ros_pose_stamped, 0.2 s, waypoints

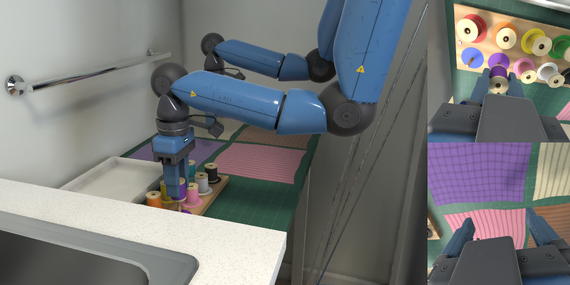R 487 -226 112, 0 0 -100, 0 -100 0, 94. L 448 212 87, 0 0 -100, -9 -100 0, 32. Base. Camera 180 846 437, 26 -90 -35, -96 -27 -3
right_pose: {position: {x: 0.4869, y: -0.2262, z: 0.1124}, orientation: {x: 1.000, y: 0.000, z: 0.000, w: 0.000}}
right_gripper: {position: 0.0940}
left_pose: {position: {x: 0.4481, y: 0.2119, z: 0.0874}, orientation: {x: 0.999, y: -0.046, z: 0.000, w: 0.001}}
left_gripper: {position: 0.0325}
base: {forward: 0.0000, left: 0.0000, turn_left: 0.000}

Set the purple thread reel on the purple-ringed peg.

right_pose: {position: {x: 0.4867, y: -0.2263, z: 0.1127}, orientation: {x: 1.000, y: 0.000, z: 0.000, w: 0.000}}
left_pose: {position: {x: 0.4476, y: 0.2122, z: 0.0792}, orientation: {x: 0.999, y: -0.047, z: -0.003, w: 0.000}}
left_gripper: {position: 0.0273}
base: {forward: 0.0003, left: -0.0005, turn_left: 0.000}
